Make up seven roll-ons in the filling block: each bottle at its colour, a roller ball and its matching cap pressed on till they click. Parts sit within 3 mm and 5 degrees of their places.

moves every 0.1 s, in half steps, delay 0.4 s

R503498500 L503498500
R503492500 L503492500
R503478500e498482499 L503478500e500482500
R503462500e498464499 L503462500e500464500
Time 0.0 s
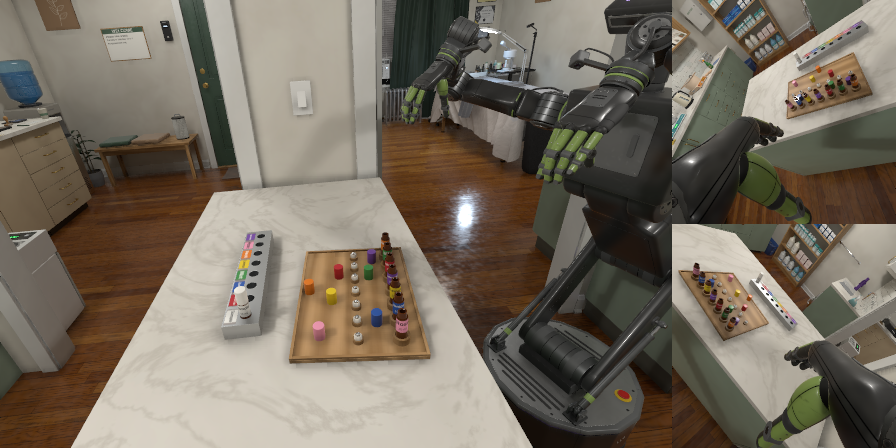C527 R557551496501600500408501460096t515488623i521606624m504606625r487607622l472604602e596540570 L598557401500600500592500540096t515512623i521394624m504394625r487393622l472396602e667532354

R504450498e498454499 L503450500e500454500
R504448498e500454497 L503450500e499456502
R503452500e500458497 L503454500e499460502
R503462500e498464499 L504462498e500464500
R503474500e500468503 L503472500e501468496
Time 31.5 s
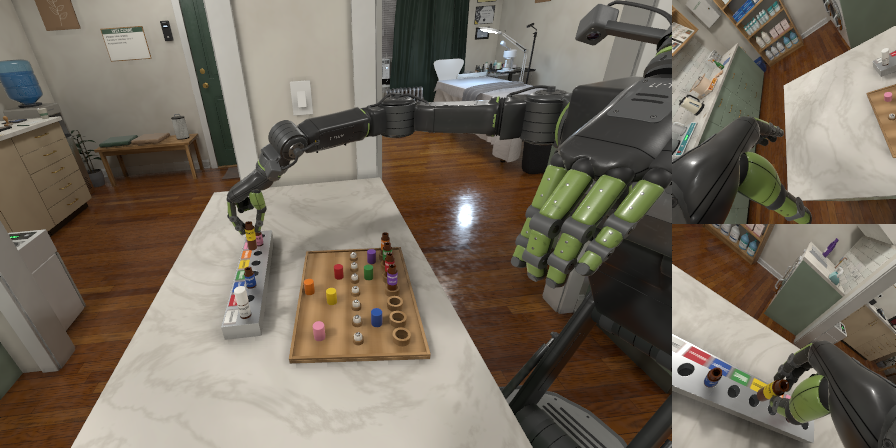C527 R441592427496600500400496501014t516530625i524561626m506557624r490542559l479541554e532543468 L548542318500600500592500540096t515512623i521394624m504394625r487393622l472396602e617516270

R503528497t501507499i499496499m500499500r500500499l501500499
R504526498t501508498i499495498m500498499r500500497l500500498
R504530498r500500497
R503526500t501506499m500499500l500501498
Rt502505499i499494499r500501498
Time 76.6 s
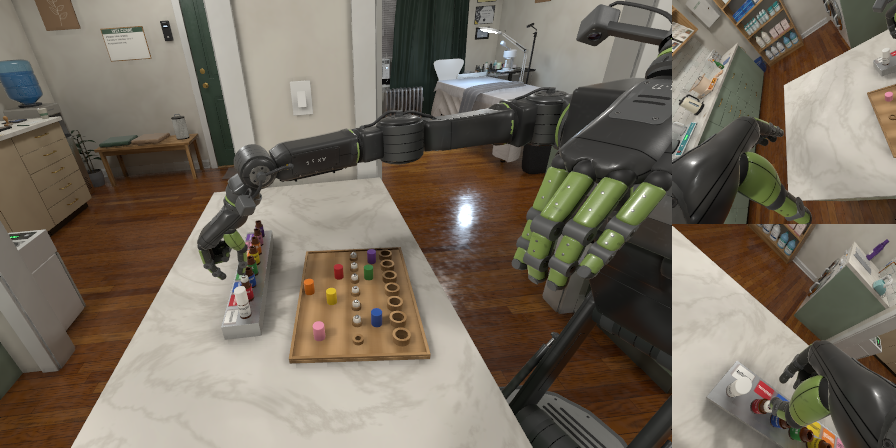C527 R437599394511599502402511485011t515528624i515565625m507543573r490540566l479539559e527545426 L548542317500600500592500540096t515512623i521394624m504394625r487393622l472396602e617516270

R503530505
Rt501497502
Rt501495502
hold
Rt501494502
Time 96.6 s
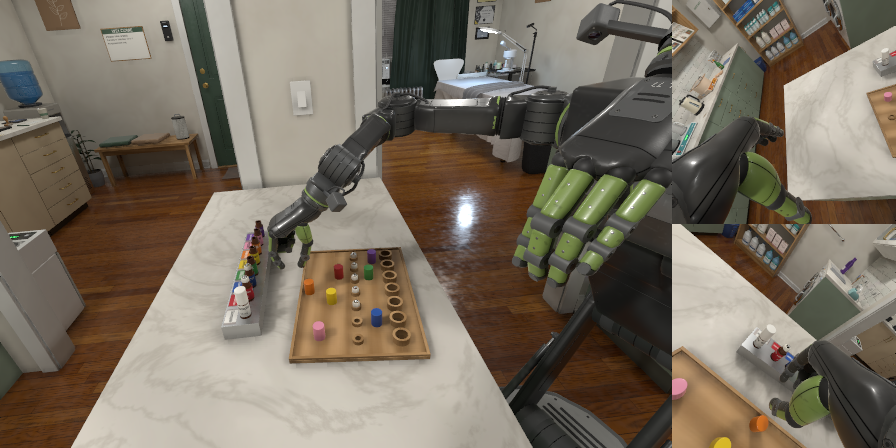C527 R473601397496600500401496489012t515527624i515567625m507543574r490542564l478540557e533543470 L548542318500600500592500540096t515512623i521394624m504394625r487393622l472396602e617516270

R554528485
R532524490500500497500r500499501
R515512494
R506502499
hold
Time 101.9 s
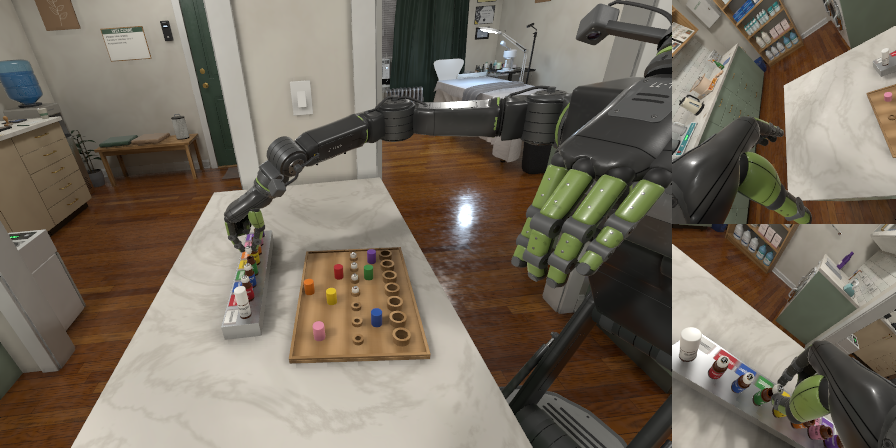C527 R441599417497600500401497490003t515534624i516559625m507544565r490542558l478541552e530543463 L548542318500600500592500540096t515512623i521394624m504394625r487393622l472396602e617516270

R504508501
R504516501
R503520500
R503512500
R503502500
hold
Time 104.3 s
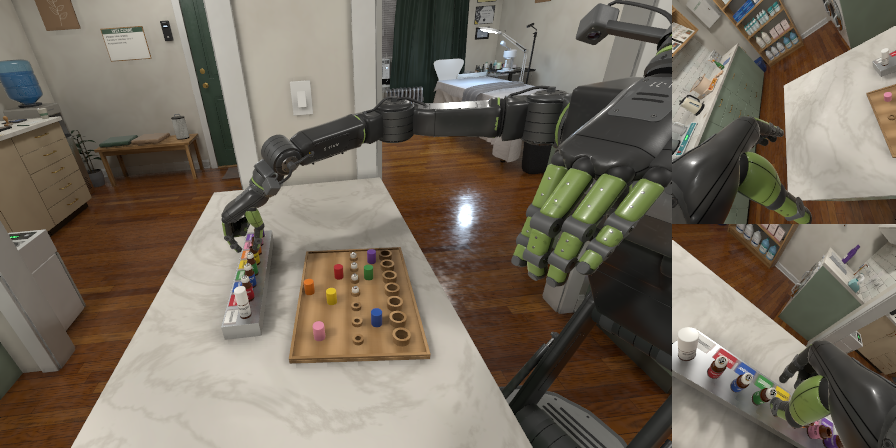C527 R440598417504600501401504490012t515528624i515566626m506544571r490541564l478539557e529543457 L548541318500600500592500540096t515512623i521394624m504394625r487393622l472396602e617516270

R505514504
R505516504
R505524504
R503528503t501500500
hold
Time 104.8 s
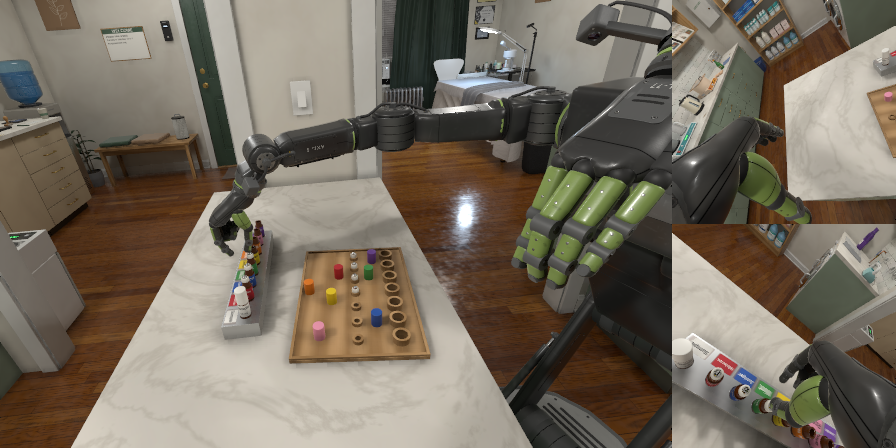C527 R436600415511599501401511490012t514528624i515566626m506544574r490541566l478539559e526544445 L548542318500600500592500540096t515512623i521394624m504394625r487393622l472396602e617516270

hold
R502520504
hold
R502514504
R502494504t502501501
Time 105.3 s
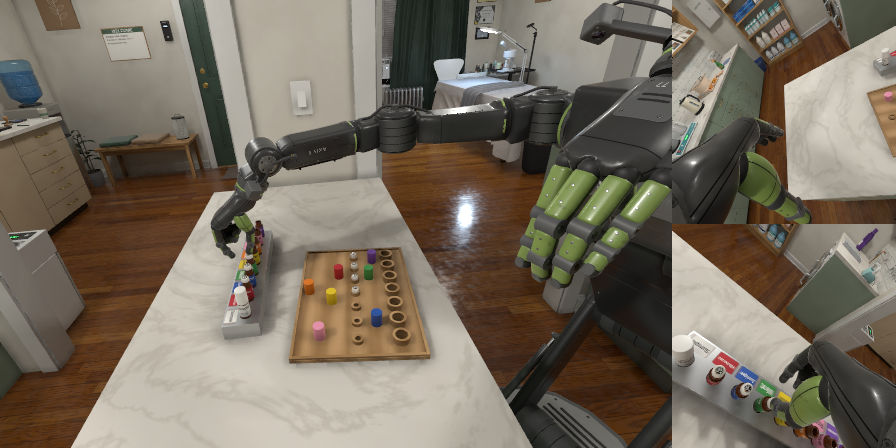C527 R436601415510599501401510490012t514528624i515566626m507543574r490541566l478539559e526545444 L548542317500600500592500540096t515512623i521394624m504394625r487393622l472396602e617516270

R502476504502500504500
R512478505498500514500
R527488505498500522500t499500500
R535498505498500522500
R528510500497500513500
R518522497
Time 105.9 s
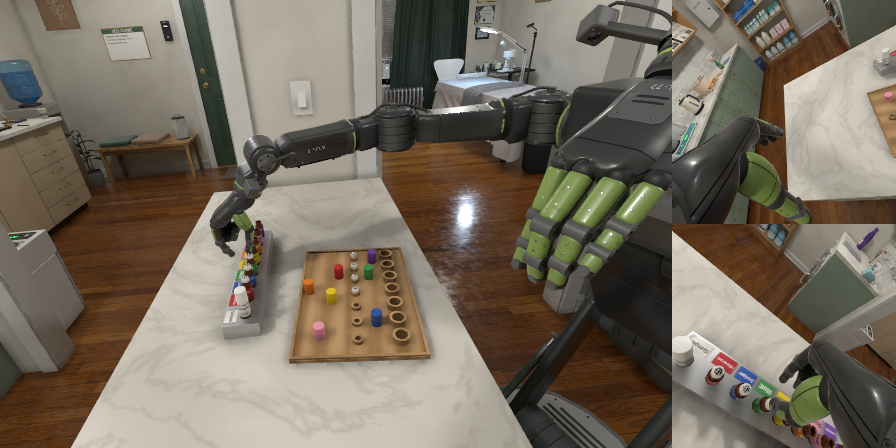C527 R436599416510599502401510490011t516528625i515566626m507543574r490541566l478539559e527544446 L547542317500600500592500540096t515512623i521394624m504394625r487393622l472396602e617516270

R508524496
R503516497
hold
R504498501
hold
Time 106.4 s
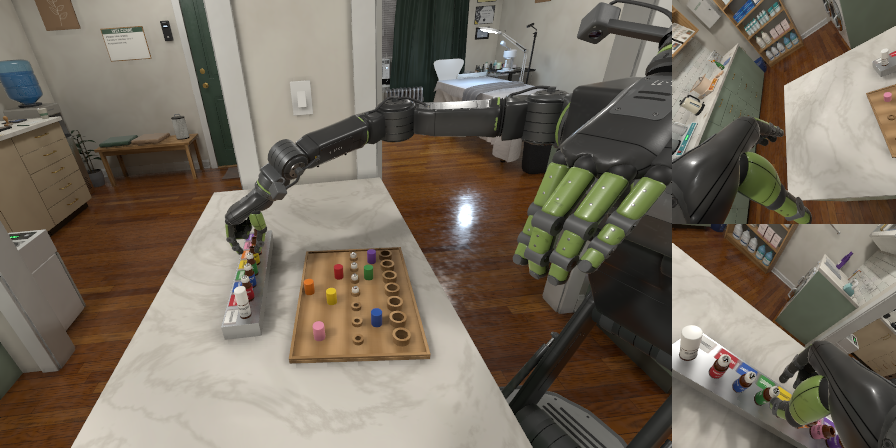C527 R441601416496600500401496490011t515528625i515566626m507543574r490541566l478539559e530544463 L548541318500600500592500540096t515512623i521394624m504394625r487393622l472396602e617516270

hold
Rt500506500i500494500
hold
Ri501494500
Rt500503499i500496499
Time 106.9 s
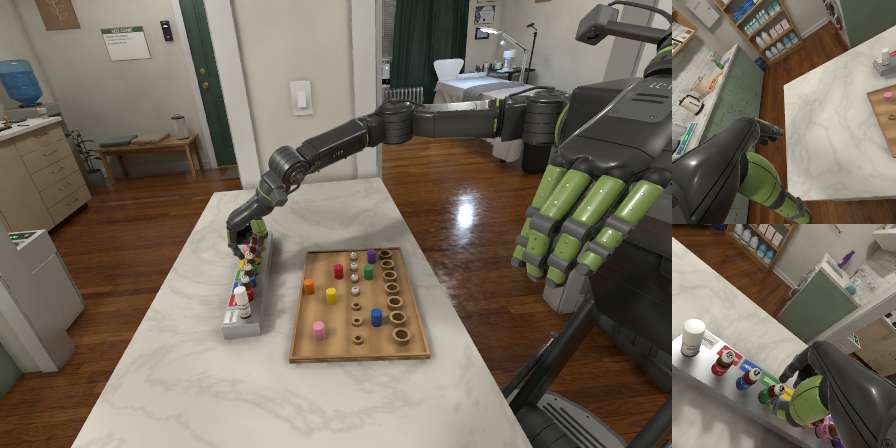C527 R442603416497600500401497490011t515528625i515566626m507543574r490541566l478539559e530545463 L548542318500600500592500540096t515512623i521394624m504394625r487393622l472396602e617516270

Rt500507498i501493498m500500498r500500498l501500499
Rt501507498i501493498m500500497r500500497l501501497
R503494500t501508498i501493498m500500497
R503484500i501493498m500500497r500500497l501500498
R503476500m500500497r500500497l500500498
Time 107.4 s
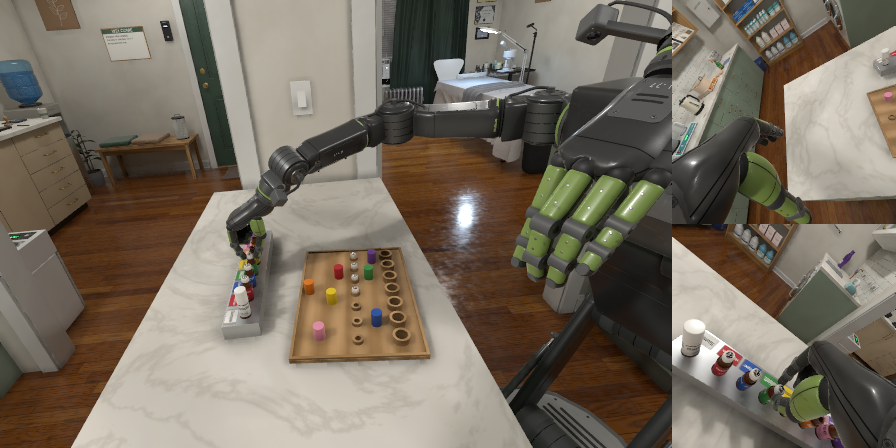C527 R441603416497600500401497490004t515533625i516560626m507543574r490541566l478539559e530545463 L548542318500600500592500540096t515512623i521394624m504394625r487393622l472396602e617516270

Rm500500497l500500498
Rm500500497r500500497l500500498
Rm500500497l500501498
hold
R503500500m500501498r500501499l500501499
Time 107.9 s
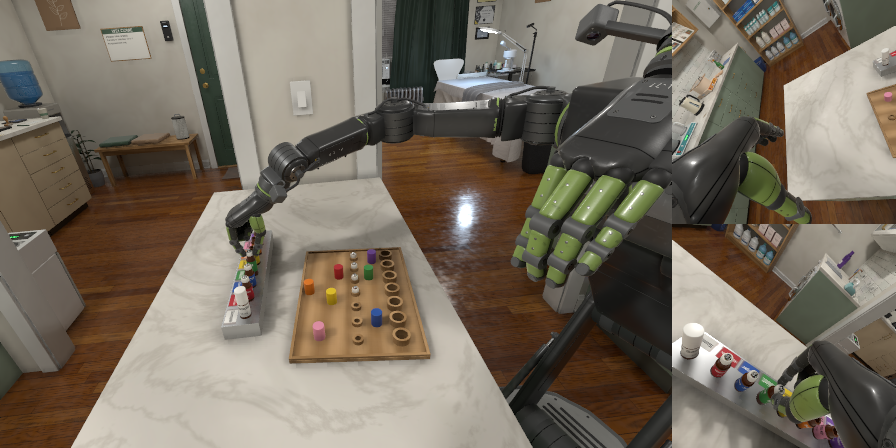C527 R441601416497600500401497490003t515534624i516559625m507544569r490541561l479540555e530543463 L548542318500600500592500540096t515512623i521394624m504394625r487393622l472396602e617516270

R503508500
R504514498
Rr499501499
hold
R503496500
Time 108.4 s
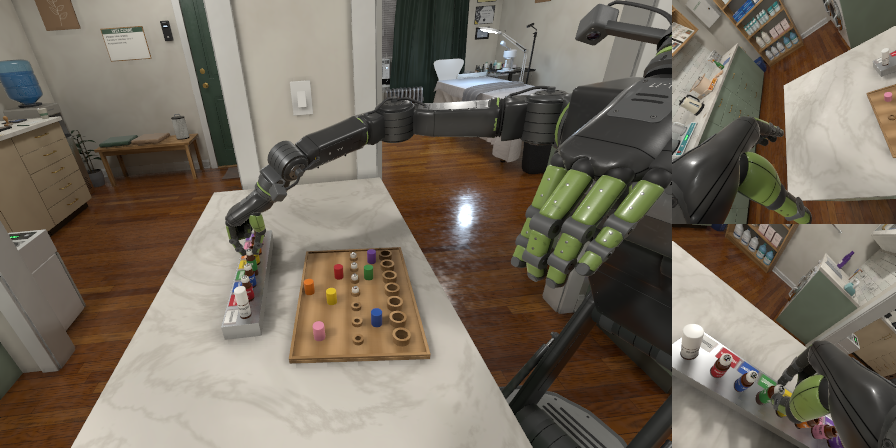C527 R441602416497600500401497490003t515534624i516559626m507545565r490541558l478541553e530544463 L548542318500600500592500540096t515512623i521394624m504394625r487393622l472396602e617516270

hold
Rt501505499i501495499
R503498500t500501500i500499500
Rt500498500i500501500
Rt500496500i500503500
R504490498t500494500i499506500m500500501r500500501l500500501
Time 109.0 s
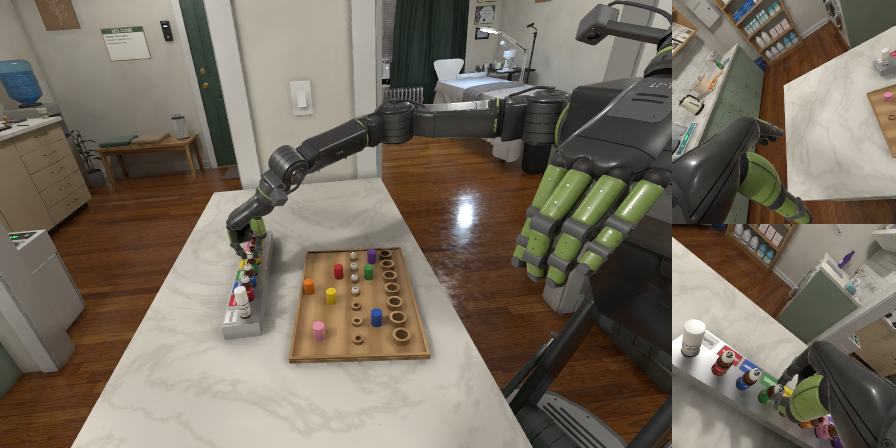C527 R442603416497600500401497490003t515534624i516559626m507545565r489542558l478541553e530545463 L548542318500600500592500540096t515512623i521394624m504394625r487393622l472396602e617516270

R507470498500502500500m500499505r500498503l500499504
R522456495500504500500m500500504r501497504
R560468488500504500500m499501504r501498504l500500503
R592488478500504500500m499501503l500500502
R604504475500506500500r500500502e519488542
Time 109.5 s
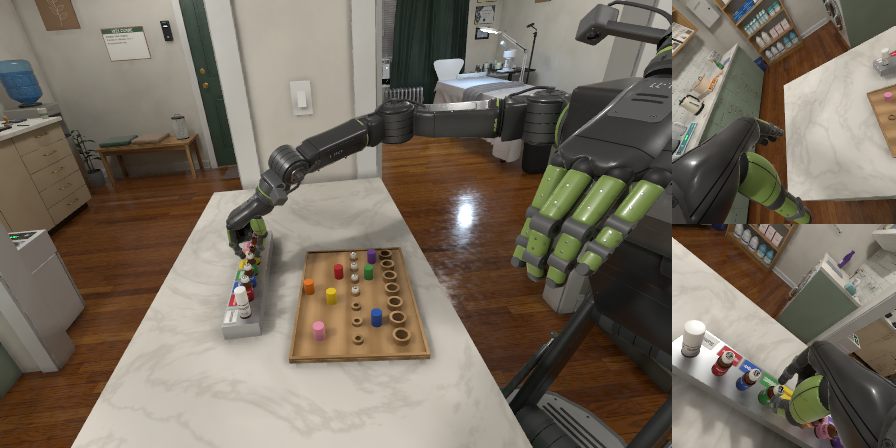C527 R442601416497600500400497491012t515528625i515565626m507544567r490541559l478541554e530543463 L548542318500600500592500540096t515512623i521394624m504394625r487393622l472396602e617516270

R608514473500506500500m500500502r500501503l501499503
R608524473501504498500t500501500m500500502l501499502
R607528472501504498500
R607530472501506498500
R604532472500506497500m500499501
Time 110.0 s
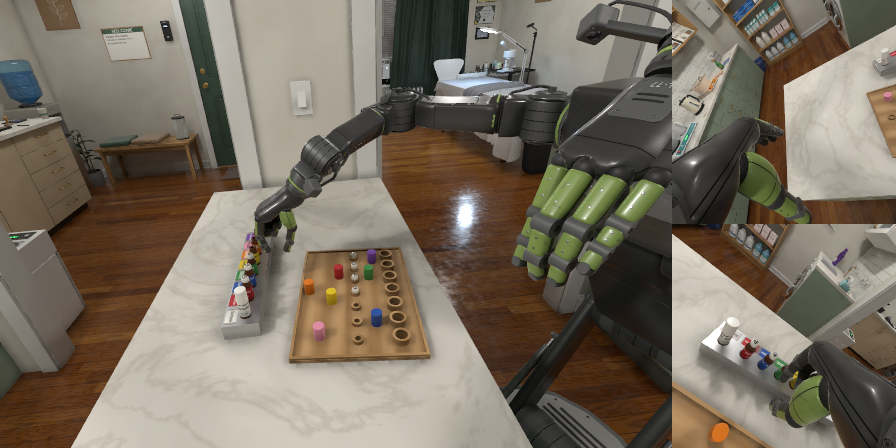C527 R461598411496600499400496495014t515527625i515567626m506545571r490539563l478540558e534540473 L548542318500600500592500540096t515512623i521394624m504394625r487393622l472396602e617516270

R596534476500504497500
R582534480500504500500m500499501
R557530485
R533522491
R514510496
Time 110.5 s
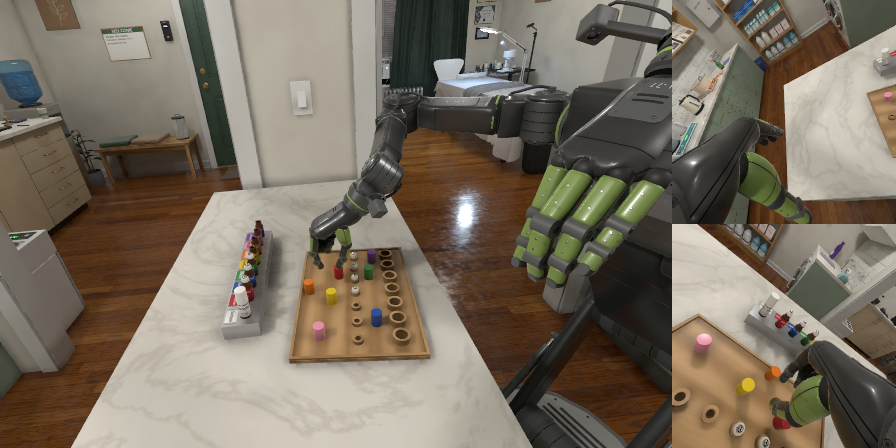C527 R492607403496600500400496500012t515528625i515567626m506544573r491540566l479539559e536543477 L548542318500600500592500540096t515512623i521394624m504394625r487393622l472396602e617516270

R506502499
hold
hold
R503516500
R503534500
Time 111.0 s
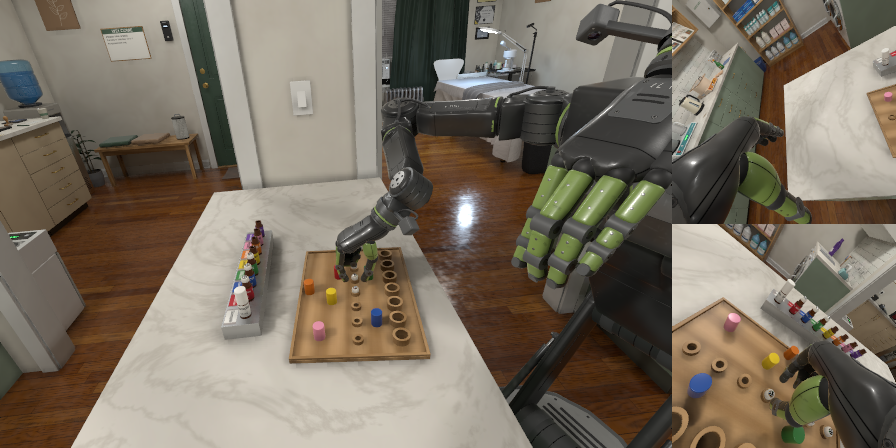C527 R500612401496600500400496501012t515528625i515567626m506543574r491540566l479539559e536546475 L548542318500600500592500540096t515512623i521394624m504394625r487393622l472396602e617516270

R503538500
R500530500
R500516500
hold
hold
Rt500499500
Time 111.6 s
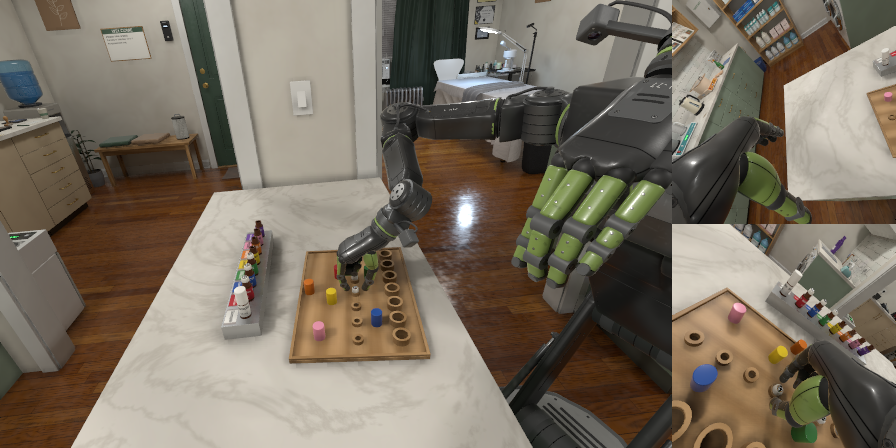C527 R500619401496600500400496501012t515528625i515567626m506543574r491540566l479539559e535549474 L548542318500600500592500540096t515512623i521394624m504394625r487393622l472396602e617516270

Rt500505500i501492500
R502498501
R502494501i501493499
R503494500
R504494501500500500500t501506498i501491497
Rt501509497i501489497m500500497r500500497l500500497
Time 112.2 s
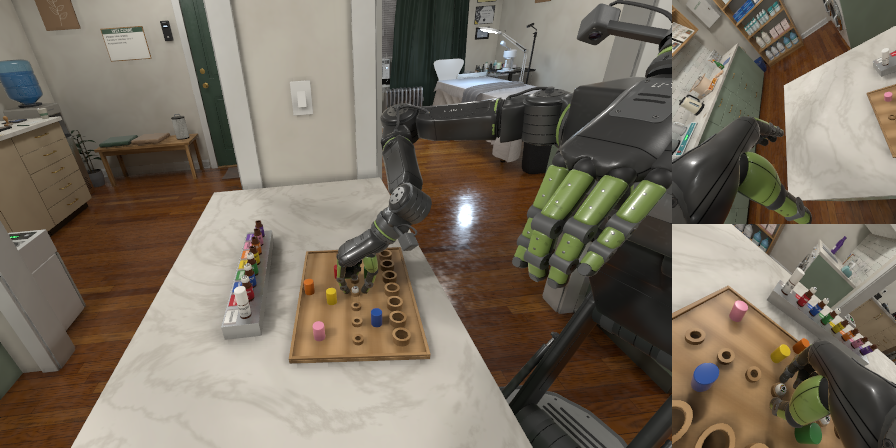C527 R500620401496600500400496501011t515528625i515565626m506543574r491540566l479539559e535550474 L548542317500600500592500540096t515512623i521394624m504394625r487393622l472396602e617516270

hold
Ri501492498m500500497l501500497
R502496501t500505499m500500497r499500497l501501498
R500480503m500500497l501501498
R492464506m500500497r500500497l500500498
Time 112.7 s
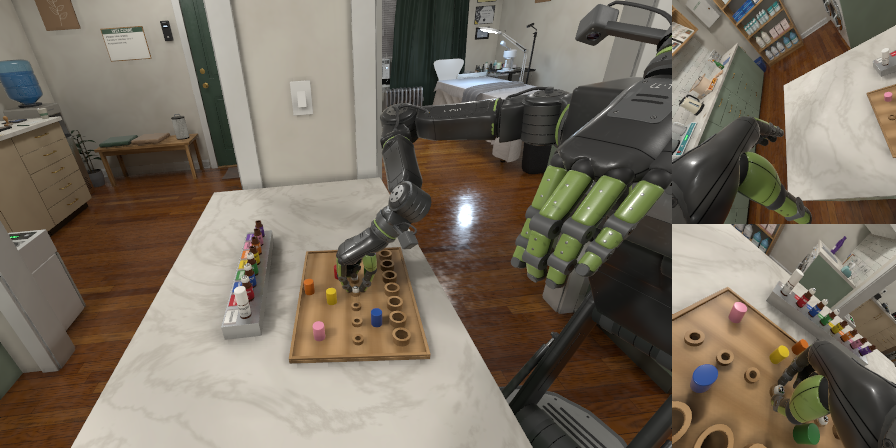C527 R500619401496600500400496501003t515533624i516559625m506543573r491540565l479539559e535549474 L548542318500600500592500540096t515512623i521394624m504394625r487393622l472396602e617516270

R466454516m500500497r500501497l500500498
R439454527
R422458534t501507498m500500497l500501498
R414464538e504478508
R413468539m500501498r500501499
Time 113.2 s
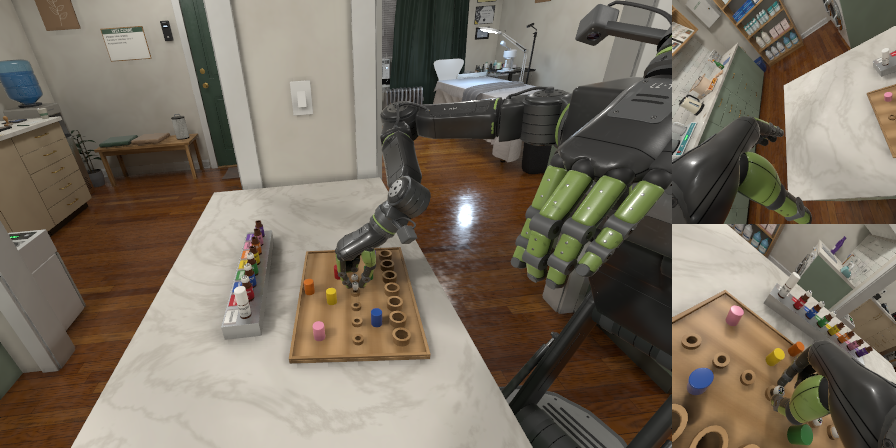C527 R498614402497600500400497501004t515532624i516558625m506544568r490540560l479540554e536546476 L548542318500600500592500540096t515512623i521394624m504394625r487393622l472396602e617516270

R413470539
R413470539
R413470539
R413474539
R414476538
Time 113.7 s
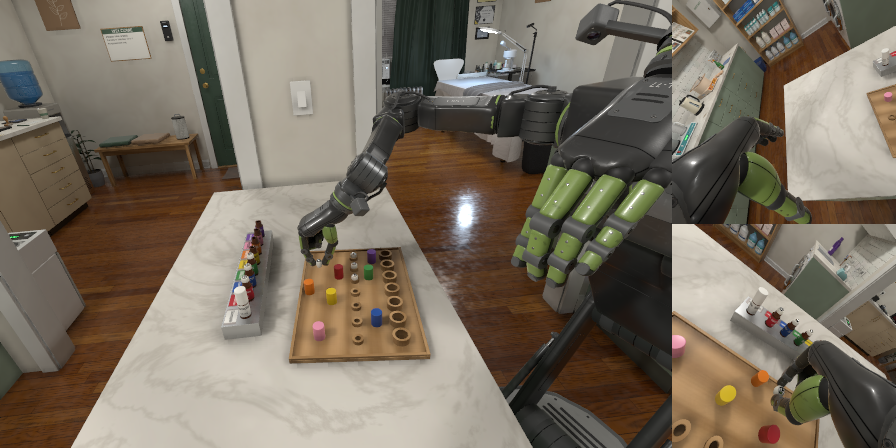C527 R475605412497600500400497501004t515532624i516558625m506545564r490541558l478541552e537542479 L548542318500600500592500540096t515512623i521394624m504394625r487393622l472396602e617516270

R421482536
R432488529
R451498521
R471504513
R488504505
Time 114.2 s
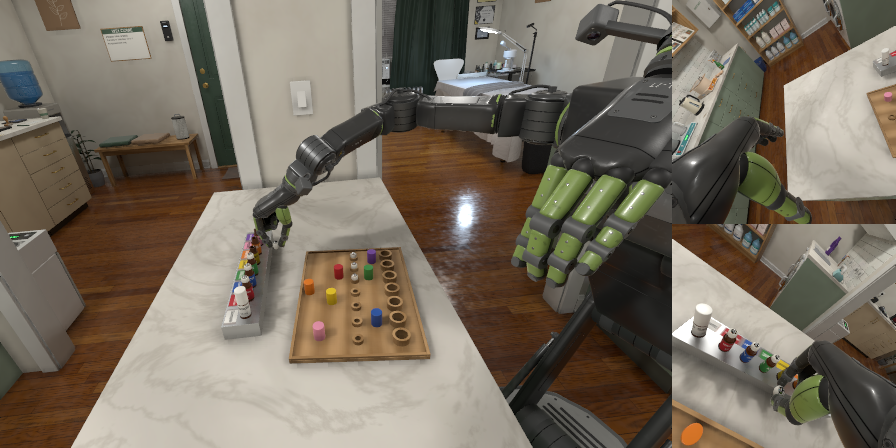C527 R453599422497600500400497501004t515532624i516558625m506545564r490542557l478541552e535541474 L548542318500600500592500540096t515512623i521394624m504394625r487393622l472396602e617516270

hold
hold
hold
R503504500
R501510498
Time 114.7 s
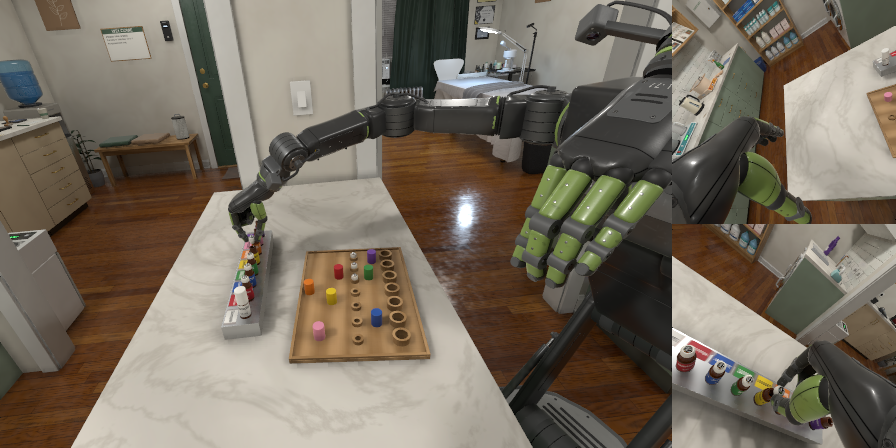C527 R440599427497600500400497501004t515532624i516558625m506545564r490542557l478541552e532542468 L548542318500600500592500540096t515512623i521394624m504394625r487393622l472396602e617516270

R501516498
R503520500
R504512498
hold
hold
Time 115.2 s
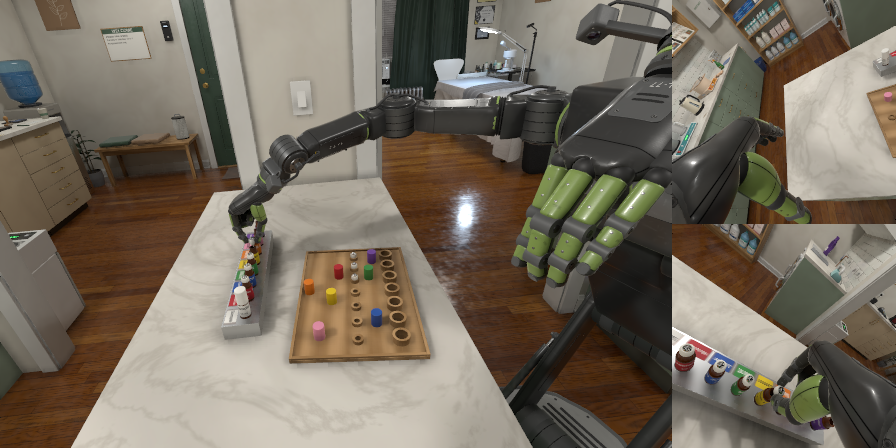C527 R440601427496600500400496501004t515532624i516558625m506545564r490542557l478541552e532543467 L548542318500600500592500540096t515512623i521394624m504394625r487393622l472396602e617516270

R503498500
Rt501505499i501495499
Rt500502500i500498500
Rt500499500i500501500
Rt500497500i500503500
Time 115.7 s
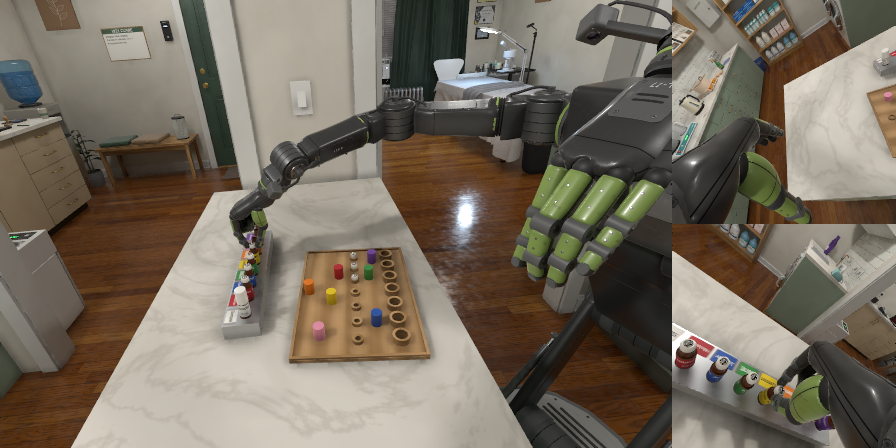C527 R440603427496600500400496501004t515532624i516558625m506545564r490542557l478541552e532544467 L548542318500600500592500540096t515512623i521394624m504394625r487393622l472396602e617516270

Rt500495500i499505500
Ri499504500
Rt500499500i499504500m500499503r500500502l500499502
Rm500499505r500498503
Rm500501504r500499506l500499505
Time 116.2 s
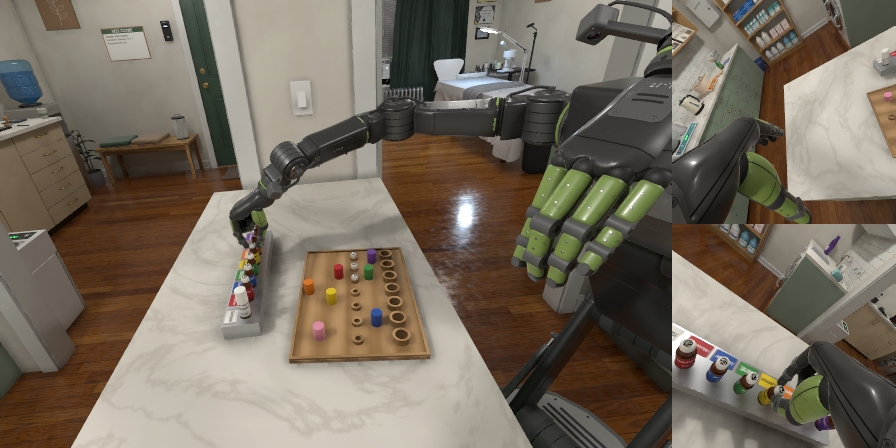C527 R440603427496600500400496501007t515530624i516560626m506545564r490542557l478541552e532544467 L548542318500600500592500540096t515512623i521394624m504394625r487393622l472396602e617516270

Rm500501504
R503494500m500501503r500500504
R503482500l500500502
R500470500500500497500m500500502r500500502
R492472501502500486500
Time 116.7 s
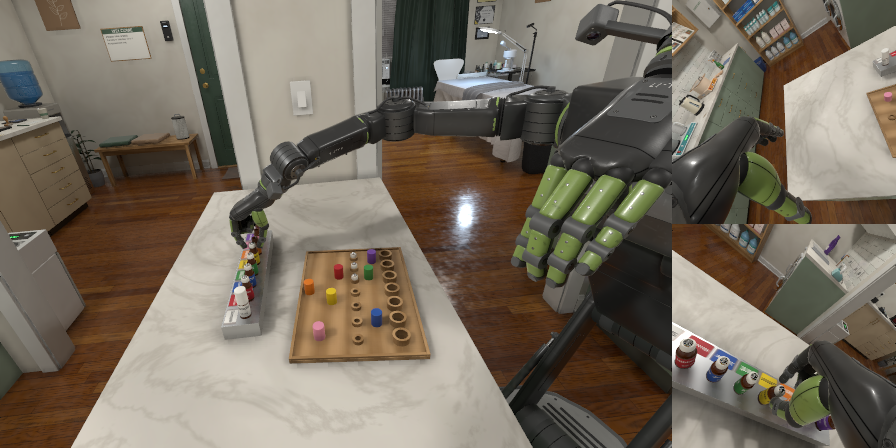C527 R440603427496600500400496501012t515528624i515566626m507545569r490540563l478540557e532544467 L548542318500600500592500540096t515512623i521394624m504394625r487393622l472396602e617516270

R482480500501500474500l501500501
R477490496500500479500m500499501
R480498496
R490504499m500499501
R499508502m499500501
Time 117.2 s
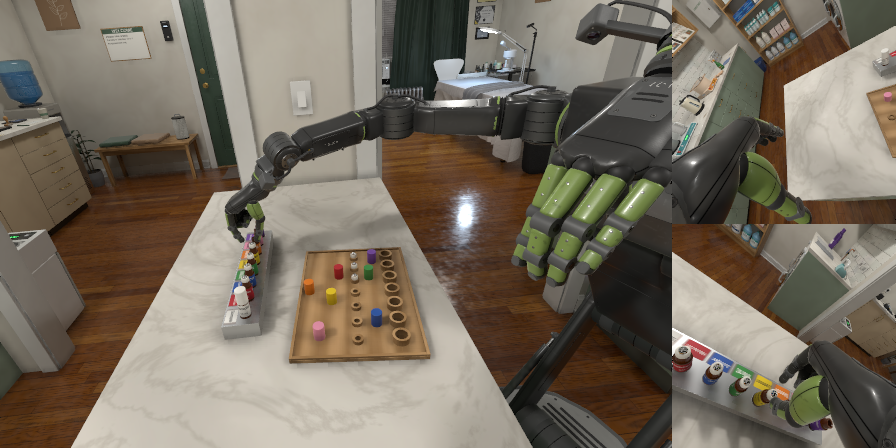C527 R438598428507600500400507501012t515528624i515565626m507545572r490540566l478540559e529542459 L548541318500600500592500540096t515512623i521394624m504394625r487393622l472396602e617516270

R503512503
R506518502500500500500t500499500m500500501
R506524502
R504530501
R502530501
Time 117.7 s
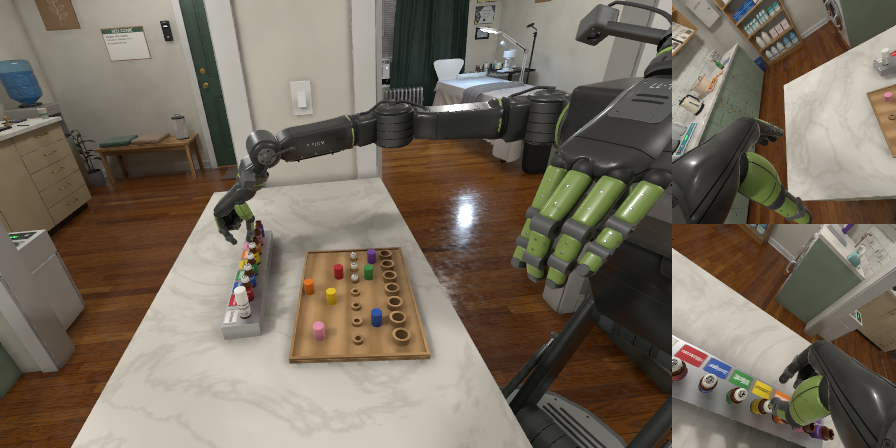C527 R435600427510599500401510501011t515528624i515565626m506544573r490540566l479540559e527543450 L548542318500600500592500540096t515512623i521394624m504394625r487393622l472396602e617516270

hold
R502530507
Rt501497502
R502528507t502497502
R502512507t502496502
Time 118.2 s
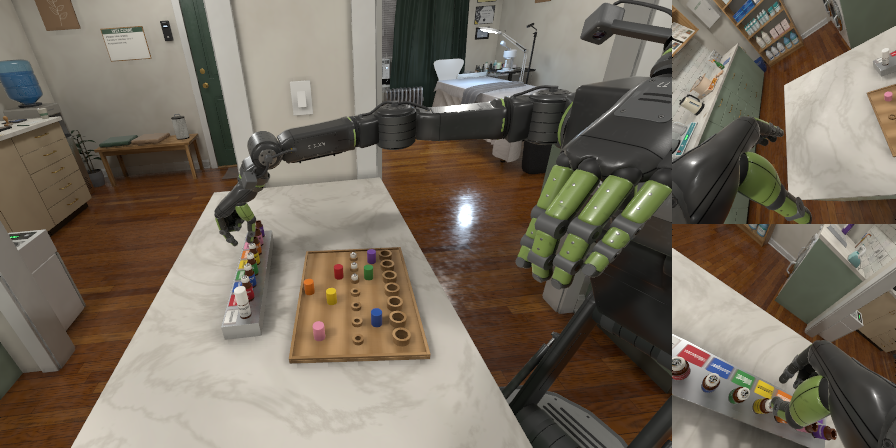C527 R435600427510599499401510501010t514529623i515565626m507544574r490540566l479540559e527544448 L548542317500600500592500540096t515512623i521394624m504394625r487393622l472396602e617516270

R502492504
R506484505502500510500
R520486504500500521500
R533492504499500526500t499501499
R534506500499500517500t499502499
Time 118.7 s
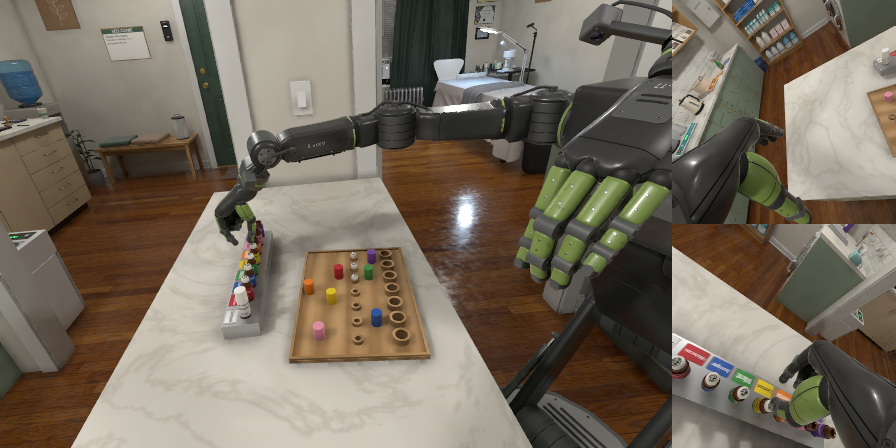C527 R435600427511599500401511501012t515528625i515565626m507544574r490540566l479540559e527544448 L548542317500600500592500540096t515512623i521394624m504394625r487393622l472396602e617516270

R522518495e508500522
R509524495
R504518495
R503510497
hold
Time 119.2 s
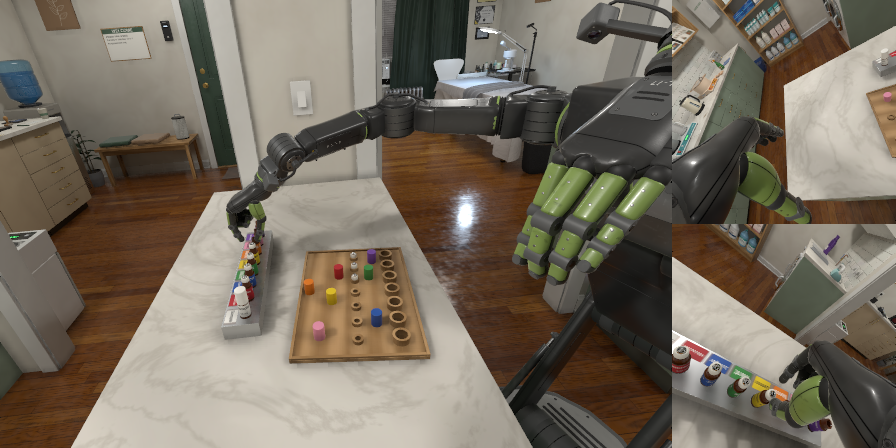C527 R440600428497600500400497501012t515527624i515565626m507544574r490540566l479540559e531542466 L548541318500600500592500540096t515512623i521394624m504394625r487393622l472396602e617516270

hold
R506496499
Rt500503500i501494500
Rt500505500i501493500
hold
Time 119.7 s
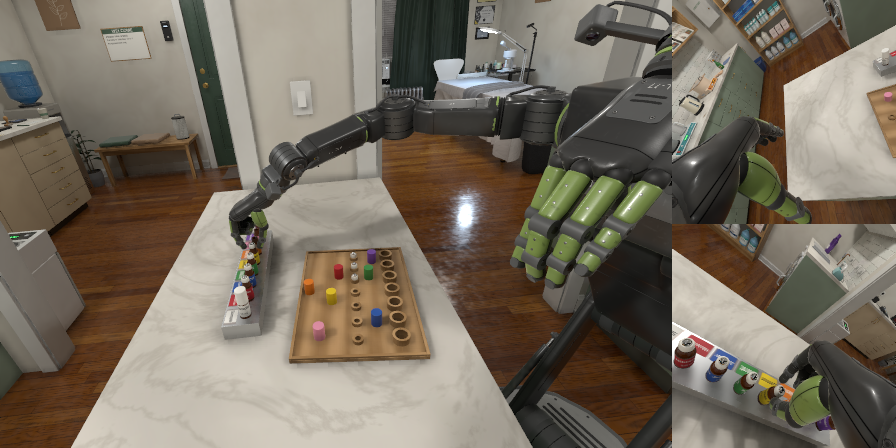C527 R440604427497600500400497501012t515528624i515565626m507544574r490540566l479540559e531543466 L547542318500600500592500540096t515512623i521394624m504394625r487393622l472396602e617516270

Rt500504500
Rt500501500i500497499
Rt500504499i501492498m500500499r500500499
R503496500t501506498i502490497m500500497r500500497l500500497
R503488500t501507498
